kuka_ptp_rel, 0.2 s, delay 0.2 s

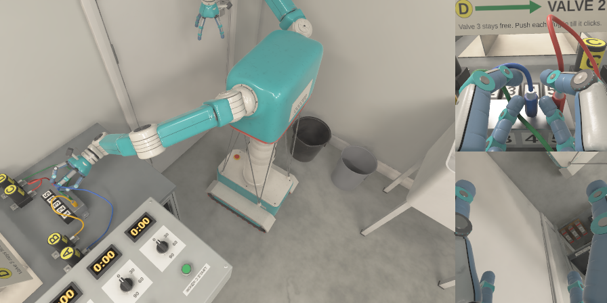R joints 120 42 -74 94 121 -96 -10, 392 -53 275, 0 0 -100, 0 100 0, 126, tips 0 -73 123, 72 0 123, 0 72 123, -72 0 123. L joints 60 86 -91 77 -161 81 79, 425 814 83, 7 99 -13, 73 4 68, 27, tips 0 21 123, 20 0 123, 0 -19 123, -21 0 123. Torso joints 340. Base. Camera -315 883 982, 30 -49 -82, -82 -56 4

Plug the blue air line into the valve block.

L: PTP_REL {A1 -0.12, A2 -0.15, A3 -0.01, A4 -0.13, A5 -0.04, A6 -0.02, A7 0.13}
L: GRIP(31.3)
L: SET_ring({ring_x 1.4, ring_y 0.0, ring_z 0.0})
